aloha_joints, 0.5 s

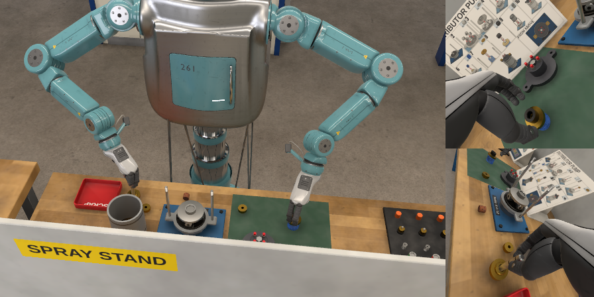R joints 25 62 -58 124 40 -43 15, 346 -199 82, 0 0 -100, 69 72 0, 0, tips 15 38 124, 16 59 125, 7 45 63. L joints 29 72 -64 117 25 -39 53, 391 313 74, 0 0 -100, -97 25 0, 52, tips 15 -13 125, 24 -80 126, 6 -80 125. Torso joints 393. Base. Camera 1252 190 1190, -70 -8 -71, -12 99 1
[0.514, 1.264, -1.116, 2.041, 0.431, -0.676, 0.924, 0.54, 0.015, -0.013, 0.125, 0.024, -0.080, 0.126, 0.006, -0.080, 0.125, 0.438, 1.089, -1.014, 2.156, 0.697, -0.754, 0.262, 0.00, 0.015, 0.038, 0.124, 0.016, 0.059, 0.125, 0.007, 0.045, 0.063, 0.393, 0.000, 0.000, 0.000]

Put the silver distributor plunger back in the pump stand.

[0.513, 1.262, -1.116, 2.039, 0.429, -0.676, 0.924, 0.54, 0.015, -0.013, 0.125, 0.024, -0.080, 0.126, 0.006, -0.080, 0.125, 0.495, 0.847, -1.030, 2.330, 0.477, -1.154, 0.541, 0.00, 0.016, 0.048, 0.120, 0.018, 0.049, 0.121, 0.007, 0.045, 0.063, 0.393, 0.000, 0.000, 0.000]
